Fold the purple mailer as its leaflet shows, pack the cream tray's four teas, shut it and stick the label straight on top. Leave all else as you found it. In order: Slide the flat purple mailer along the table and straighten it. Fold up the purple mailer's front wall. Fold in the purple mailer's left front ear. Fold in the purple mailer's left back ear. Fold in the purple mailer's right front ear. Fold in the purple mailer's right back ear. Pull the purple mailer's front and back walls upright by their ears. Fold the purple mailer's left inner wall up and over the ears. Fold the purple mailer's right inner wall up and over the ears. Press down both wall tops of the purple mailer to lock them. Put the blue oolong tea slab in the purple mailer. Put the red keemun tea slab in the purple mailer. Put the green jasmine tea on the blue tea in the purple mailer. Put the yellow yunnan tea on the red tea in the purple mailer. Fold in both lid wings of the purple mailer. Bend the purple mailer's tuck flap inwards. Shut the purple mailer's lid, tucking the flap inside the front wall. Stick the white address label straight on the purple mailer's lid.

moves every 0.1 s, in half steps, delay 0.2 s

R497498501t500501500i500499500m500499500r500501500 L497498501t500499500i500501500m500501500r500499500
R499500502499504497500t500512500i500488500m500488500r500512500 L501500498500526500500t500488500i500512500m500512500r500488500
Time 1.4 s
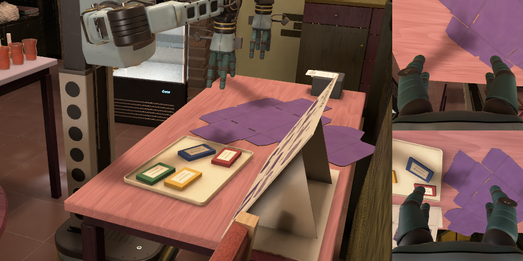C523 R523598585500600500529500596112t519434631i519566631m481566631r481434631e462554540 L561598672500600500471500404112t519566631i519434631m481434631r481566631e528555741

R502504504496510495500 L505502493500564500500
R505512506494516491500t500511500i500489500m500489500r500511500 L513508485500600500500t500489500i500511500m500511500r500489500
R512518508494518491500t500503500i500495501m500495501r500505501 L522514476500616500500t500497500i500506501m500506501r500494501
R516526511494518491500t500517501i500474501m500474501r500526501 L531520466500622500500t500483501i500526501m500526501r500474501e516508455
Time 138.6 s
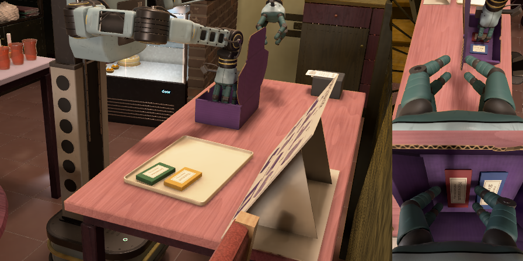C523 R529631624500600500536500593059t519463631i519538631m481538631r481462631e472560575 L569586668490576436404509526025t519521631i519479631m481479631r481521631e519555755

R439468377e416488417
R422486346499504502500t500494500i500506500m500506500r500494500e390496406
R414496333499520502500e375500411
R414502333499540502500
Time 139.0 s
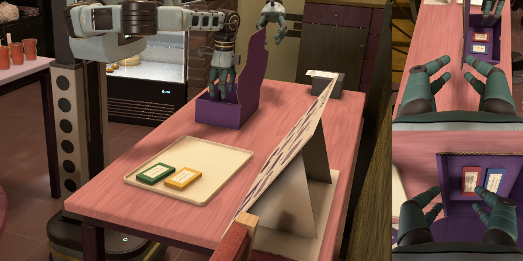C523 R524617612501600500536500593059t519463631i519538631m481538631r481462631e463554566 L569586668490576436404509526025t519521631i519479631m481479631r481521631e519555755

R415508334501562503500
R416514330499578502500
R413520323499588502500
R413526320499590502500e387524477
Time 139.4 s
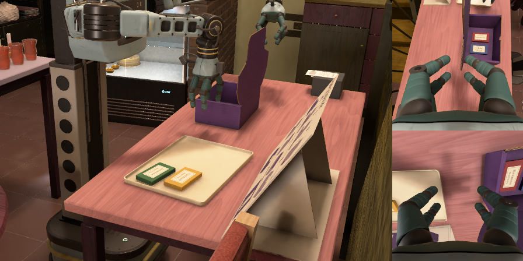C523 R511617584501600500553499585070t519457631i519543631m481543631r481457631e441555551 L569585667490576436404509526025t519521631i519479631m481479631r481521631e519554755

R412528322499592502500e401522488
R414530326499592502500e419520495
R419530337499592502500e438520498
R425530348499592502500e456516501
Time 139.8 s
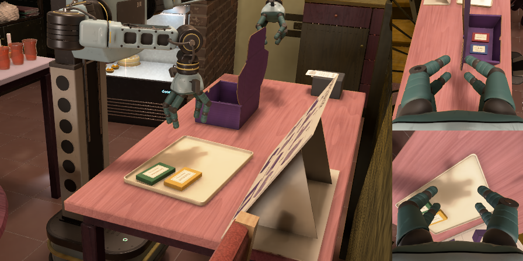C523 R497620553501600501588499547070t519457631i519543631m481543631r481457631e420560546 L569585667490576436404509526025t519521631i519479631m481479631r481521631e519554755

R434526367498592503500
R445524386496592502500
R457518414496592502500
R469514440497588501500
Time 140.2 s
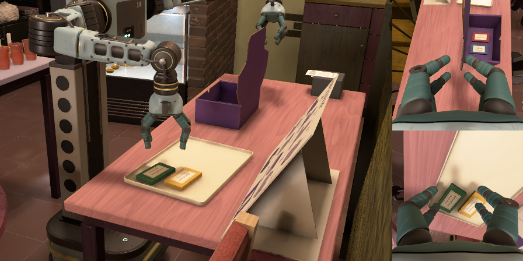C523 R485625527501600501600500495070t519457631i519543631m481543631r481457631e411563546 L569585667490576436404509526025t519521631i519479631m481479631r481521631e519554755

R481508467497564501500
hold
hold
hold
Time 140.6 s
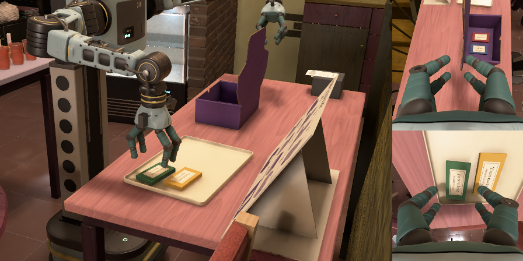C523 R479628515500600501587500451070t519457631i519543631m481543631r481457631e410564546 L569585667490576436404509526025t519521631i519479631m481479631r481521631e519554755

R499498502500500500500
hold
hold
R500508507t500506500i500494500m500494500r500505500
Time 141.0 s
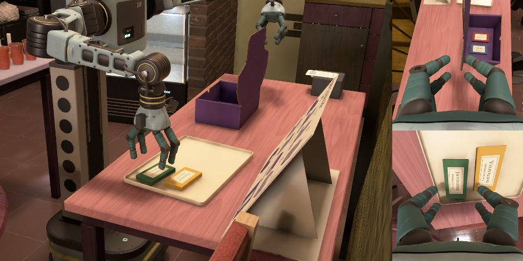C523 R479628514500600500582500443070t519457631i519543631m481543631r481457631e410564546 L569585667490576436404509526025t519521631i519479631m481479631r481521631e519554755

R501518516500502500500
R502530521r500505500
R504536522i500498500m500498500r500502500
R503536517t500505500i500493500m500493500r500507500
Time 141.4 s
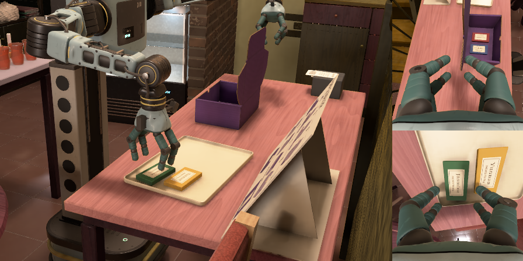C523 R479630515500600500582500443061t519462631i519539631m481539631r481460631e410564546 L569585667490576436404509526025t519521631i519479631m481479631r481521631e519554755

R502530508t500501500i500499500m500499500r500501500
R498526503t500504500i500494500m500494500r500506500
R497524501t500499500i500501500m500501500r500499500
R497522501
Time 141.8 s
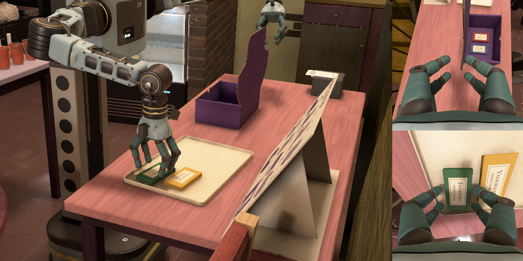C523 R480636517500600500582500442054t519465631i519535631m481535631r481464631e410565546 L569585667490576436404509526025t519521631i519479631m481479631r481521631e519554755

R499516502
R499508502r500499500
Ri500501500
hold
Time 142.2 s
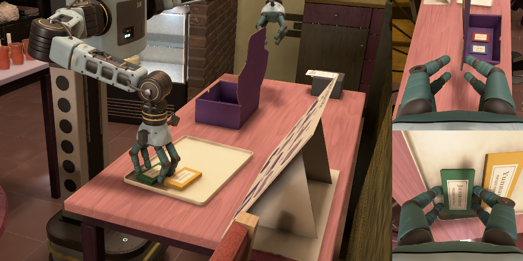C523 R480640517500600500582500442055t519464631i519535631m481536631r481464631e411566546 L569585667490576436404509526025t519521631i519479631m481479631r481521631e519554755

Rt500505500i500495500m500495500r500505500
hold
Rr500505500
Rt500499500i500501500m500500501r500501500
Rt500503500i500495499m500495499r500505499
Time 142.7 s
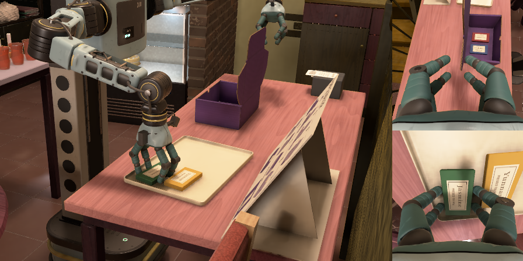C523 R480640517500600500582500443051t519467631i519534631m481534631r481466631e411566546 L569585667490576436404509526025t519521631i519479631m481479631r481521631e519554755

Rt500505500i500491499m500492499r500508499
R499500502i500491499
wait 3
R499470502
R499442502500498500500
R501424506498484499500
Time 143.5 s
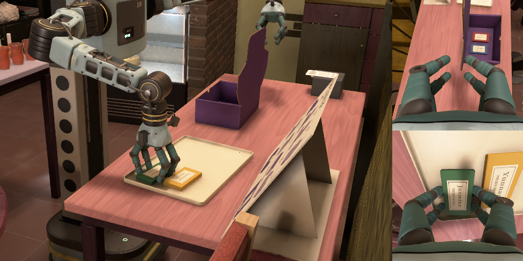C523 R480640517500600500582500442049t519468631i519533631m481533631r481468631e411566546 L569585667490576436404509526025t519521631i519479631m481479631r481521631e519554755

R504426515498464499500
R517438539500436500500e503484502
R530448565502414501500e514480500
R550456600502400501500
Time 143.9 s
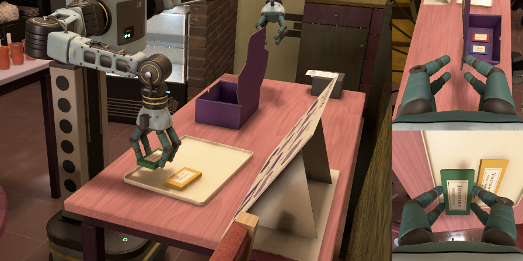C523 R480629518500600499588499453049t519468631i519533631m481533631r481468631e409565546 L569585667490576436404509526025t519521631i519479631m481479631r481521631e519554755

R562462628500396500500
R577464653500396500500
R583468672500396500500
R591474685502396501500e604474509
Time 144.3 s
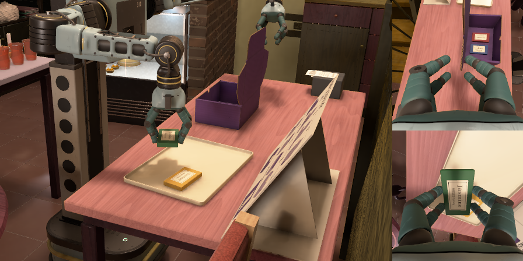C523 R489621536500600499600500510049t519468631i519532631m481532631r481468631e412562546 L569586667490576436404509526025t519521631i519479631m481479631r481521631e519554755

R594478691503394499500e623472519
R592484690503394499500e634472532
R589486688503400499500e635476545
R584492680503422499500e637484559
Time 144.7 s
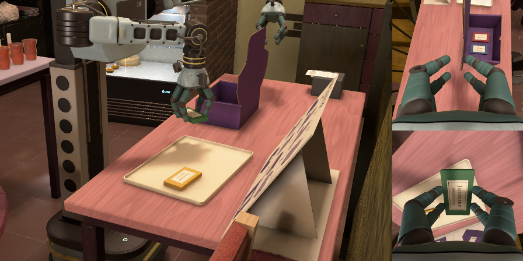C523 R504617566500600499575501566049t519468631i519533631m481532631r481468631e427558547 L569586667490576436404509526025t519521631i519479631m481479631r481521631e519554755

R582496676503448499500e635492572
R581500678501474498500e634492591
R583500682e628500606
R581504678e618502621
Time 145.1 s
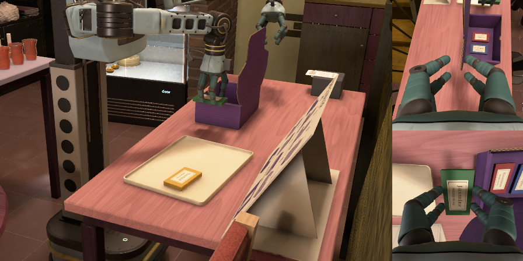C523 R519616597499600499539501592049t519468631i519533631m481532631r481468631e451554556 L569585667490576436404509526025t519521631i519479631m481479631r481521631e519554755

R575506669e604510628
R562512645e580514619
R549526619e561522605
R532560583e541538577
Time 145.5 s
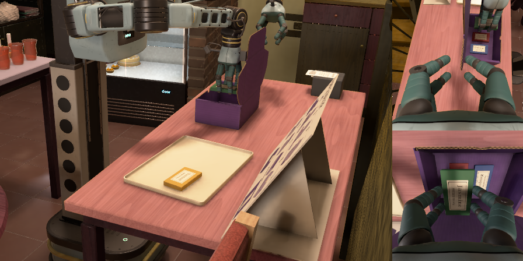C523 R532617626499600499537502593049t519468631i519533631m481532631r481468631e471554576 L569586668490576436404509526025t519521631i519479631m481479631r481521631e519554755

R521592551e527550553
R509598526
R503580509
R498552503
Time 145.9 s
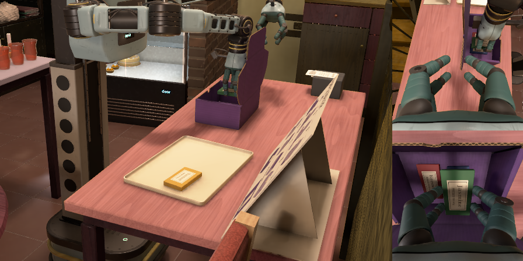C523 R538627640499600499537501593049t519468631i519533631m481532631r481468631e480559591 L569585668490576436404509526025t519521631i519479631m481479631r481521631e519554755

R497530501t500504499i500495499m500495499r500505499
R497514501t500501500i500498500m500498500r500502500
Rt500499500i500501500m500501500r500499500
Rt500496500i500503500m500503500r500497500
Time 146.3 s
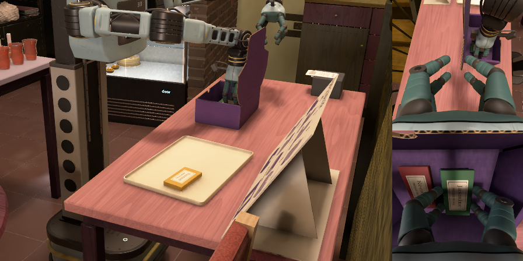C523 R539637641500600499537501593049t519468631i519533631m481533631r481468631e481565593 L569586668490576436404509526025t519521631i519479631m481479631r481521631e519554755

Rt500495500i500505500m500505500r500495500
R497498498i500504500m500504500
hold
Ri500501500
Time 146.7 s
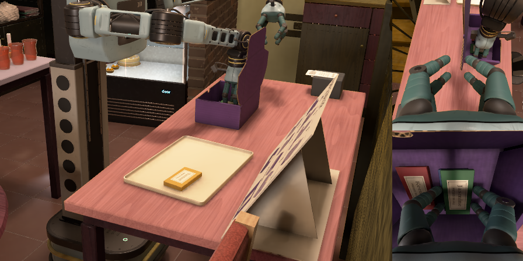C523 R539637641500600500537500593055t519465631i519535631m481535631r481465631e481565593 L569586668490576436404509526025t519521631i519479631m481479631r481521631e519554755

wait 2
R498492499
R498460499
R497424498
R490396486e489450480
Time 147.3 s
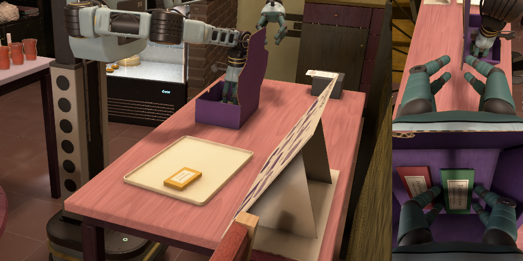C523 R539636641500600500537500593059t519462631i519538631m481538631r481462631e481565593 L569586668490576436404509526025t519521631i519479631m481479631r481521631e519554755

R483392469e481442467
R468420437
R454456405
R436482368
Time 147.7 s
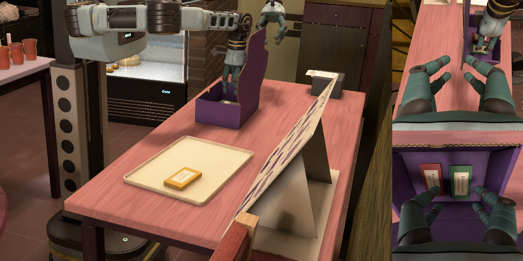C523 R537620638501600500538500593059t519462631i519538631m481538631r481462631e479557590 L569586668490576436404509526025t519521631i519479631m481479631r481521631e519554755

R422492342e405496373
R414496326e387498375
R410498321501502503500t500494500i500506500m500506500r500494500e375500389
R417502325501520503500e376506409
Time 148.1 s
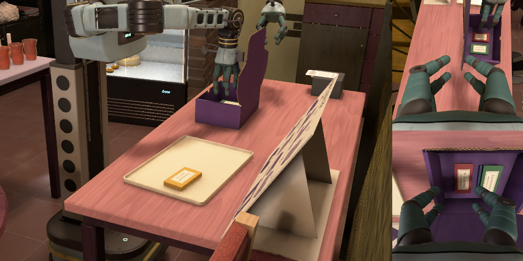C523 R527616616501600500537500593059t519462631i519538631m481538631r481462631e468554572 L569586667490576436404509526025t519521631i519479631m481479631r481521631e519554755

R426504329501544503500e384514429
R434510328499566502500i500503500e389514445
R440516320499582502500
R445522313499590502500
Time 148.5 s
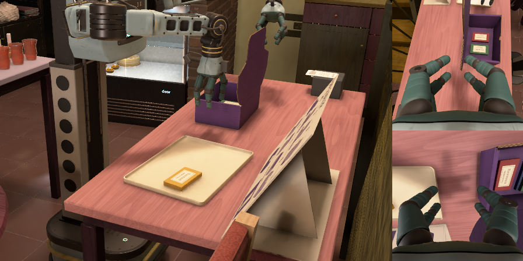C523 R514616586501600501551499586070t519457631i519543631m481543631r481457631e447555554 L569585667490576436404509526025t519521631i519479631m481479631r481521631e519554755

R448528308499592502500
R453530312499592502500
R458532315499594502500e470512494
R463532328499594502500
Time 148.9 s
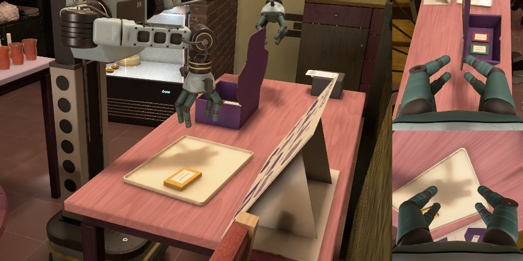C523 R506620554501600501587499550071t519457631i519544631m481543631r481457631e430558548 L569585667490576436404509526025t519521631i519479631m481479631r481521631e519554755

R467530344496594502500
R472526369496592502500
R478522392497592501500
R484514425497584501500
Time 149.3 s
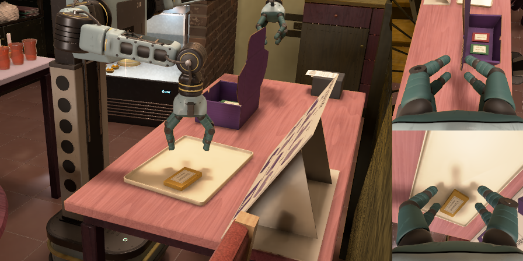C523 R500625525500600501600500497071t519457631i519544631m481543631r481457631e427561547 L569585667490576436404509526025t519521631i519479631m481479631r481521631e519554755

R490510454497570501500
R495504479497546501500
hold
hold
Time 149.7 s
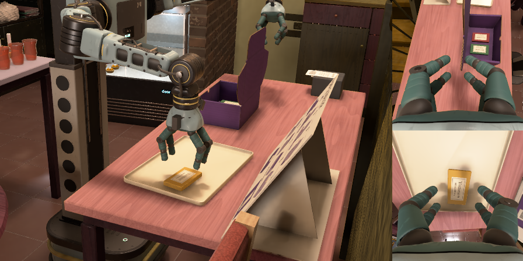C523 R498628513500600501588501452071t519457631i519544631m481543631r481457631e430563547 L569585667490576436404509526025t519521631i519479631m481479631r481521631e519554755

hold
hold
R497524501498500499500
R496548502e509512501
R496560502e510514502
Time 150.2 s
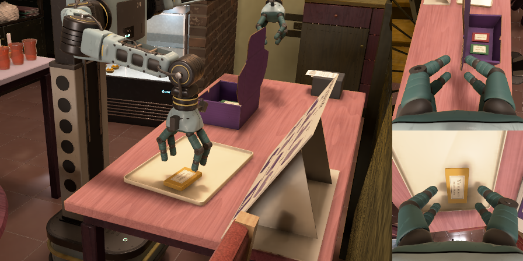C523 R498628512500600500585500447071t519457631i519544631m481543631r481457631e430563547 L569585667490576436404509526025t519521631i519479631m481479631r481521631e519554755

R498554503
R499540502
R499526502
R499514502
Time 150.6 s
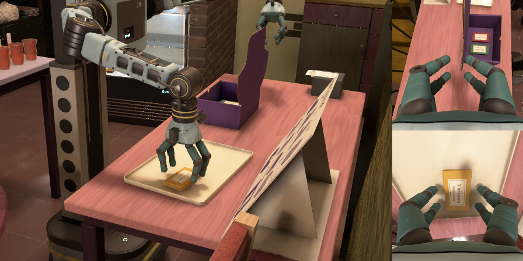C523 R498637512500600500585500447071t519457631i519544631m481543631r481457631e431565547 L569586667490576436404509526025t519521631i519479631m481479631r481521631e519554755

hold
hold
Rt500506500i500494500m500494500r500506500
Rt500512500i500488500m500488500r500512500
